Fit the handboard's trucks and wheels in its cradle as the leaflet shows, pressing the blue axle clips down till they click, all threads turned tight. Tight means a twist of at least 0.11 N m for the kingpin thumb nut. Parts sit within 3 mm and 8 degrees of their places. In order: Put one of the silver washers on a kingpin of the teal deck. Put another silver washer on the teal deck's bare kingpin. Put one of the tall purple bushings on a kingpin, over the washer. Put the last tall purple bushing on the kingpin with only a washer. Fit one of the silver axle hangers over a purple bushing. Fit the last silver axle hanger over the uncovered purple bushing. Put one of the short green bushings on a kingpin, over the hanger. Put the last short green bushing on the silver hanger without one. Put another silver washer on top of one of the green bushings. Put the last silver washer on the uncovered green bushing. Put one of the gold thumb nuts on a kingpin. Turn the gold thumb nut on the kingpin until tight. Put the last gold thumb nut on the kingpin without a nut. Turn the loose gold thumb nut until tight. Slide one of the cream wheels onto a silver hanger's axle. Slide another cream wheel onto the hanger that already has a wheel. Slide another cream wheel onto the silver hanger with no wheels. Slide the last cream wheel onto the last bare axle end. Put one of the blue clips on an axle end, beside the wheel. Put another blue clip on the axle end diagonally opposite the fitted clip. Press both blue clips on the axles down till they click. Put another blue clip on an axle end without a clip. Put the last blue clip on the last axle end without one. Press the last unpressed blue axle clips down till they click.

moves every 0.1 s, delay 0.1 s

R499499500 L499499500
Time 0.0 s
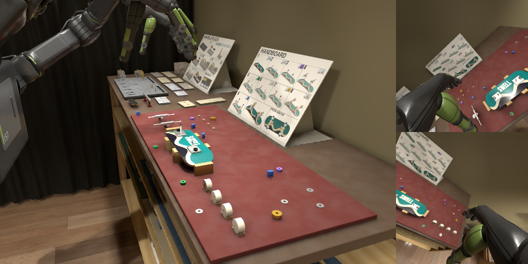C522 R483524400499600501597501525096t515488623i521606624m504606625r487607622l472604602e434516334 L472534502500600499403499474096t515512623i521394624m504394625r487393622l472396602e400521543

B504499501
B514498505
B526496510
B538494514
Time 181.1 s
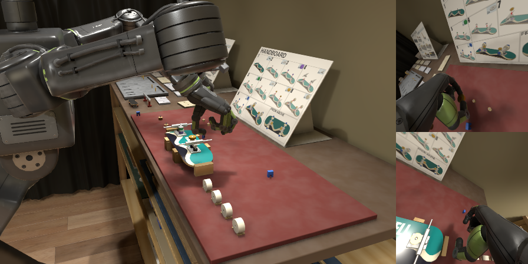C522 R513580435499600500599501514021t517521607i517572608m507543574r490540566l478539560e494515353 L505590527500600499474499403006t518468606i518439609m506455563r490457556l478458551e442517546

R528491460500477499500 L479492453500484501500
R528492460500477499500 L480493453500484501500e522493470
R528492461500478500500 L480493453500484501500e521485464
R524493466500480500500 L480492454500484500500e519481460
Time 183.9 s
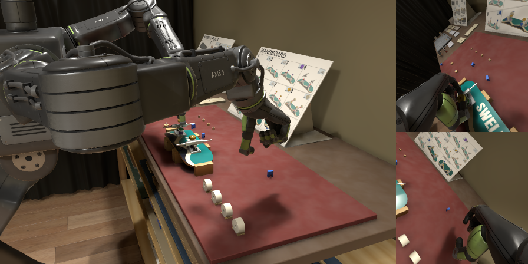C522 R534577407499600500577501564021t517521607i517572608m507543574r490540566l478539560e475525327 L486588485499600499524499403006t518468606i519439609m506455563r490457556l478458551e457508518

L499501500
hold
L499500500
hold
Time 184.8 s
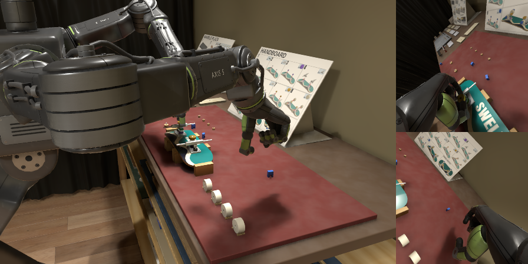C522 R534577407499600500577501564021t517521607i517572608m507543574r490540566l478539560e475525327 L486589485499600499524499403006t518468606i519439609m506455563r490457556l478458551e458509518

hold
hold
L498500501500512499500t500496498i501509495
L498500502500525499500
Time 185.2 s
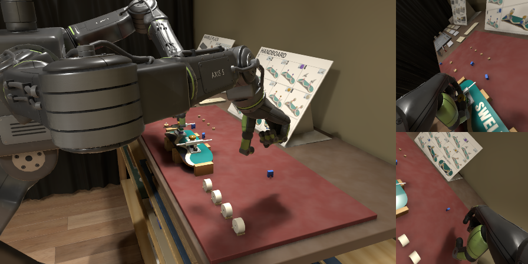C522 R534577407499600500577501564021t517521607i517572608m507543574r490540566l478539560e475525327 L486590485499600499512499401006t518468606i518439608m506455563r490457556l478458551e458509518

L499499502500539500500
L499498502500550500500
L499498502500555500500e483497531
L500498502500556499500
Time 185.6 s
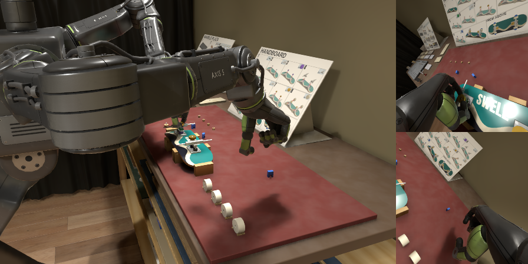C522 R534577407499600500577501564021t517521607i517572608m507543574r490540566l478539560e475525327 L486590486499600500443499418006t519469607i518440608m506455563r490457556l478458551e452506527

L500499502500556499500
L500498502500557500500
R499499500 L500498501499556500500e462499542
L500499501499555500500
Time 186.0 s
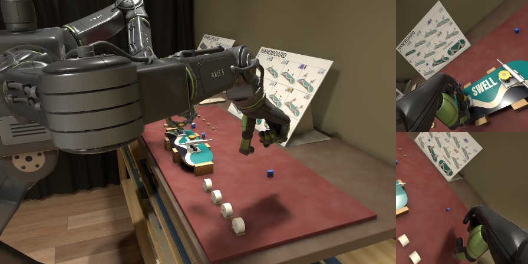C522 R534577407499600500577501564021t517521607i517572608m507543574r490540566l478539560e475525327 L487590486499600500402499478006t519469607i518440608m506455563r490457556l478458551e439506545

L500499501499551499500
L500499501499547500500e475492515
L500498501499538500500
L500498500499526500500
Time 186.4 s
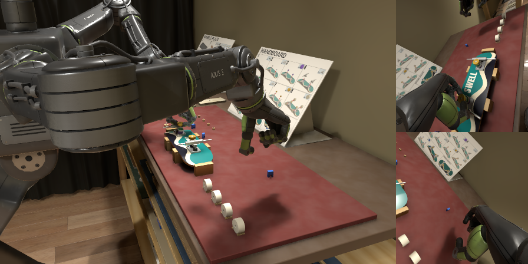C522 R534577407499600500577501564021t517521607i517572608m507543574r490540566l478539560e475525327 L487590486500600501413499550006t519469607i518440608m506455563r490457556l478458551e428503551

L500499500499519500500e501481489
L500499501499516500500
L500498502499515500500e502489492
L501498501500515499500
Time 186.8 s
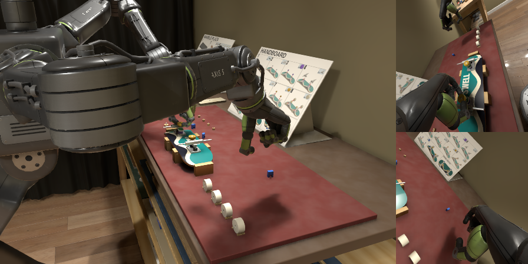C522 R534577407499600500577501564021t517521607i517572608m507543574r490540566l478539560e475525327 L488590486500600500427500569006t519469607i518440608m506455563r490457556l478458551e429496547

L500499500500516499500
L499499500500519500500e495547527
L500499500500527500500e498560526
L500499500500534500500e504562517
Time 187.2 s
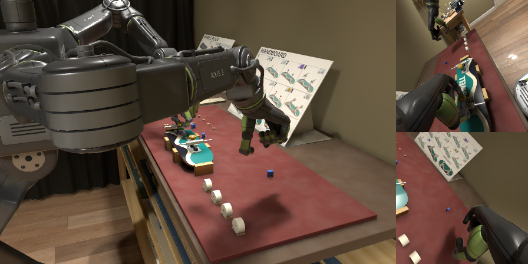C522 R534577407499600500577501564021t517521607i517572608m507543574r490540566l478539560e475525327 L488590486500600500454500589006t519469607i518440608m506455563r490457556l478458551e428514556

L500498500499539500500e511555505
L499499500499546500500
L499500500500554500500
L499499499500557500500
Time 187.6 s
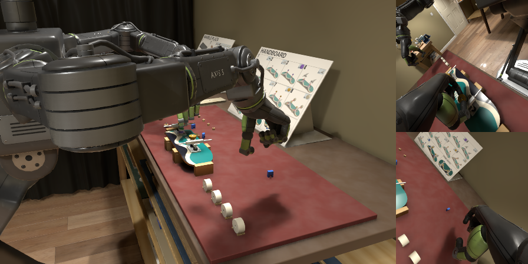C522 R534577407499600500577501564021t517521607i517572608m507543574r490540566l478539560e475525327 L488590486500600499524501597006t519469607i518440608m506455563r490457556l478458551e436531554

L499499499500554500500e536508467
L499499500500543500500
L499499500501530500500t499497498i501506497
Lt500499500i500501500
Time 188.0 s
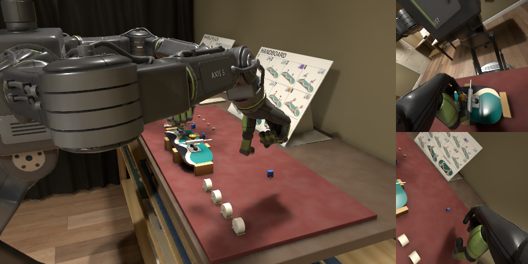C522 R534577407499600500577501564021t517521607i517572608m507543574r490540566l478539560e475525327 L487590485500600498571502570006t519469607i518439608m506455563r490457556l478458551e447534543

L499499501501500500500t500502500i500499500
L499498501501487500500t500504500i500497500e494497507
L499498502501475500500t500504500i500497499
L499499503501459500500i500498499e474495526
